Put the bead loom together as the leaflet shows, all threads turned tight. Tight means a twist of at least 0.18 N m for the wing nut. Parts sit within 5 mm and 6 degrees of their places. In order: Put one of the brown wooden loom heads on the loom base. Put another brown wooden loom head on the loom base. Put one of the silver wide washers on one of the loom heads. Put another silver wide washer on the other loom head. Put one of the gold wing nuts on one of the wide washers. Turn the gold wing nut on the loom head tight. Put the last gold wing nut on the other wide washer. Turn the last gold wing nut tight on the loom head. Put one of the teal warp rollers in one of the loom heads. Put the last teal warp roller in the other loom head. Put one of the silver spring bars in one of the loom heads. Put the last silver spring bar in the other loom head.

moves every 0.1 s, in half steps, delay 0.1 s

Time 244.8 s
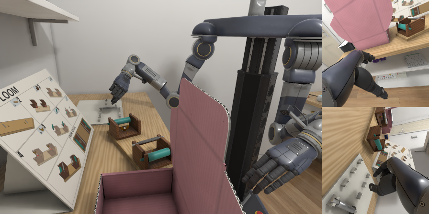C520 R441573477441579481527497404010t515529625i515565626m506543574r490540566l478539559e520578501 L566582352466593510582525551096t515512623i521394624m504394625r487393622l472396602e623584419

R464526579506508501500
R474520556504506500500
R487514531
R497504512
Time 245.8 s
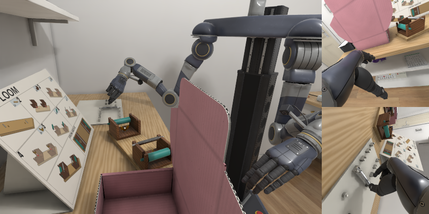C520 R434579492440579486523500403010t515529625i515565626m506543574r490540566l478539559e516575506 L566582352466593510582525551096t515512623i521394624m504394625r487393622l472396602e623584419

hold
hold
hold
R504508498
R504518498
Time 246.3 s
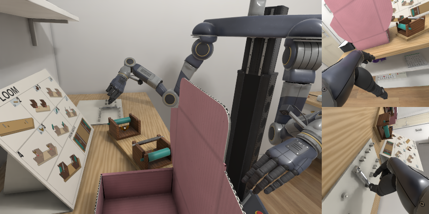C520 R434579492440579486523500403010t515529625i515565626m506543574r490540566l478539559e517576505 L566582352466593510582525551096t515512623i521394624m504394625r487393622l472396602e623584419

R504526498
R504530500
R504526500
R502514500
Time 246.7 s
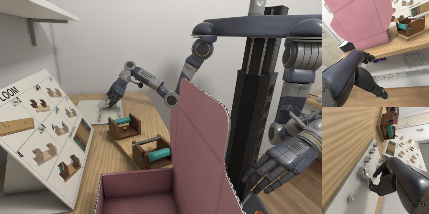C520 R434585492440579486523500403010t515529625i515565626m506543574r490540566l478539559e519577505 L566582352466593510582525551096t515512623i521394624m504394625r487393622l472396602e623584419

hold
R502500500
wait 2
Rt500506500i500494500
hold
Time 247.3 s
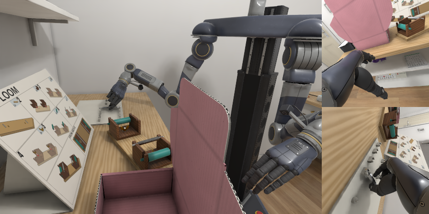C520 R434587492440579486523500403010t515529625i515565626m506543574r490540566l478539559e520577505 L566582352466593510582525551096t515512623i521394624m504394625r487393622l472396602e623584419

Rt500506500i501493500
Rt500506500i501493500
Rt500501500i501493500
Rt501505498i501495498m500500499
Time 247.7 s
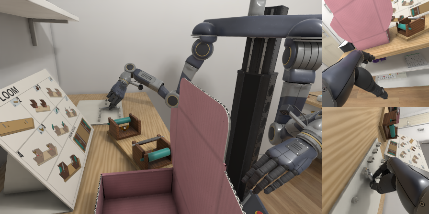C520 R434587492440579486523500403001t514534625i516559627m506543574r490540566l478539559e520577505 L566582352466593510582525551096t515512623i521394624m504394625r487393622l472396602e623584419

Rt501509497i501491496m500500497r500500497l501500498
Rt501511496i501493496
Rt501511497i501491497m500500497r500500497l501501497
Rm500500497r500500497
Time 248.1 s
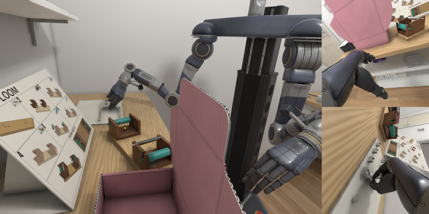C520 R434587492440579486523500403001t515535625i516558626m506543572r490540564l479539558e520577505 L566582352466593510582525551096t515512623i521394624m504394625r487393622l472396602e623584419

Ri502490497m500500497l501500498
Rm500500497r500500497l500500498
hold
R502496500m500500497r500501497l500500498
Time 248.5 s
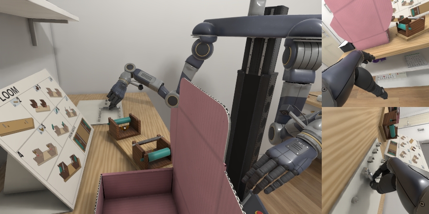C520 R434587492440579486523500403000t515535625i516558626m506544569r490540561l479540555e520577505 L566582352466593510582525551096t515512623i521394624m504394625r487393622l472396602e623584419

R502488500
R505474494m500500497l500501498
R513456475500498500500
R521444454500494500500m500501498r500501499
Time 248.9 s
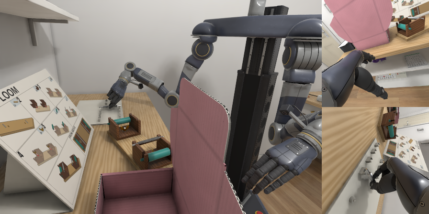C520 R434584491440579486522500403000t515535625i516558626m506544566r490541558l478540553e519577505 L566582352466593510582525551096t515512623i521394624m504394625r487393622l472396602e623584419

R531446431500492500500
R537454413500490502500
R542464404500488500500t502510497r500501499
R542470400500490500500
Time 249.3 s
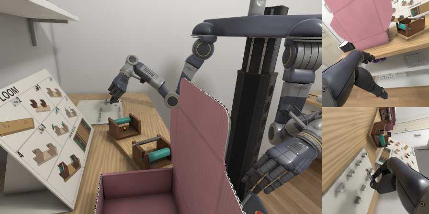C520 R441572474441579482529500404001t515535625i516558626m506545564r490541557l478541552e519577500 L566582352466593510582525551096t515512623i521394624m504394625r487393622l472396602e623584419

R544474400500490500500
R546478400498488500500
R546480400498486500500
R548484402500486500500
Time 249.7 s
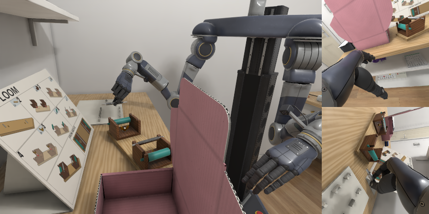C520 R450568454442579478536500407001t515535625i516558626m506545564r490542557l478541552e520578497 L566582352466593510582525551096t515512623i521394624m504394625r487393622l472396602e623584419

R550488403500486500500
R554494403498484500500
R554506409498482502500
R548514421500482500500
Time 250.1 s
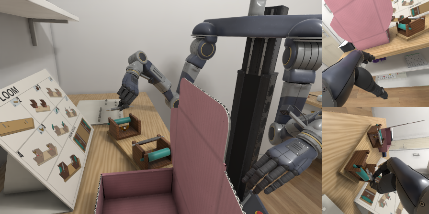C520 R463566429446579471547500412001t515535625i516558626m506545564r490542557l478541552e521578491 L566582352466593510582525551096t515512623i521394624m504394625r487393622l472396602e623584419

R536516443500488500500
R522514466498492500500
R510508485498496500500
hold
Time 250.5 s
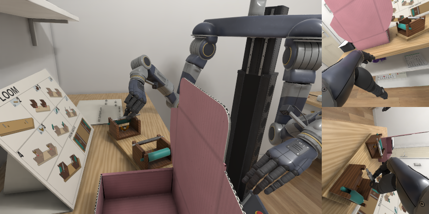C520 R469569418449579467555500416001t515535625i516558626m506545564r490542557l478541552e522578489 L566582352466593510582525551096t515512623i521394624m504394625r487393622l472396602e623584419

R502500502
hold
hold
hold
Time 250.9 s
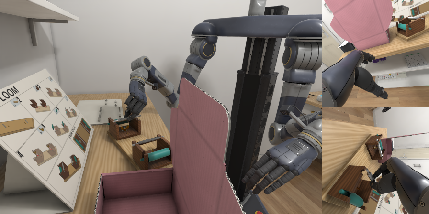C520 R469569418448579467555500416001t515535625i516558626m506545564r490542557l478541552e523578489 L566582352466593510582525551096t515512623i521394624m504394625r487393622l472396602e623584419

R500498502
R500498504
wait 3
R502502502500498500500
R502504502500496500500
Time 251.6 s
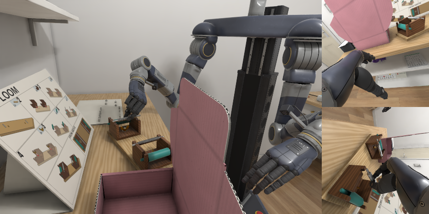C520 R469569418448579467555500416001t515535625i516558626m506545564r490542557l478541552e523578489 L566582352466593510582525551096t515512623i521394624m504394625r487393622l472396602e623584419

R504508502500496500500
R504510502500494498500
R502512502
R500512502
